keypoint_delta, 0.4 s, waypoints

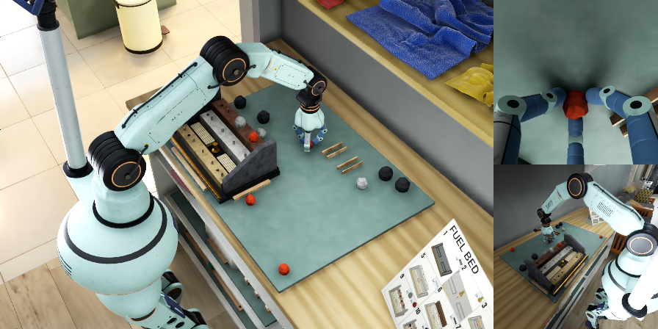R 136 1406 1444, 0 100 0, 76 0 -65, 28, tips 0 -21 146, 18 11 146, -20 12 146. Base. Camera 1436, -3 72 69, 100 5 0

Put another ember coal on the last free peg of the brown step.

R491459503511500489488500511t500505497i492495497m508496497 B500500500
